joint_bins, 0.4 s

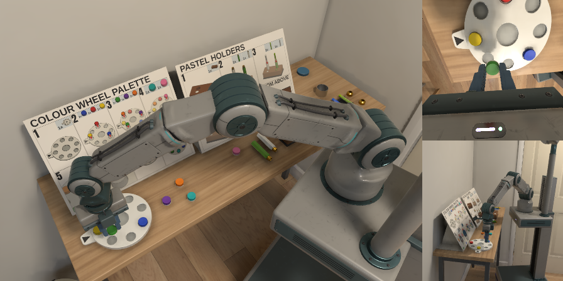R joints -53 57 -7 67 7 56 64, 478 496 74, -1 -1 -100, -30 -95 1, 24. Torso joints 580. Base. Camera -1 668 893, 43 -52 -74, -77 -64 0

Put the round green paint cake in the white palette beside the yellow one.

128 139 128 119 128 127 129 0 128 128 128 128
